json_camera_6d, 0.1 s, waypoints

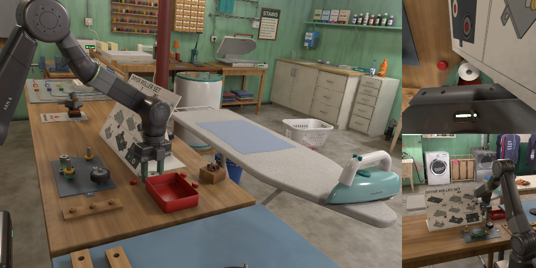R -158 140 1015, -9 94 33, 76 -16 63, 45. Base. Camera 501, 9 -94 -34
{"arm": {"position": [-0.158, 0.140, 1.015], "rotation": [-0.646, -0.307, 0.699, 0.759, -0.156, 0.632], "gripper": 0.045}, "base": [0.000, 0.000, 0.000]}

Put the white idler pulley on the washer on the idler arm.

{"arm": {"position": [-0.156, 0.101, 1.001], "rotation": [-0.646, -0.308, 0.699, 0.759, -0.159, 0.631], "gripper": 0.035}, "base": [0.000, 0.000, 0.000]}
